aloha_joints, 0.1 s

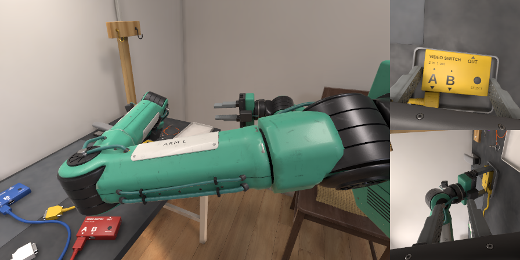R joints 49 -4 -66 97 -156 35 105, 511 328 176, 36 93 -12, 6 -15 -99, 35. L joints 35 74 -38 98 -124 81 68, 568 601 19, 25 28 -93, 75 -66 0, 96. Torso joints 554. Camera -164 500 476, 87 -12 -47, -13 -99 0
[0.606, 1.288, -0.656, 1.702, -2.161, 1.414, 1.183, 0.87, 0.852, -0.074, -1.153, 1.700, -2.730, 0.612, 1.841, 0.32, 0.554]

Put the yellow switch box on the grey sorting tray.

[0.615, 1.278, -0.655, 1.699, -2.170, 1.437, 1.214, 0.87, 0.852, -0.074, -1.153, 1.700, -2.730, 0.611, 1.841, 0.32, 0.554]
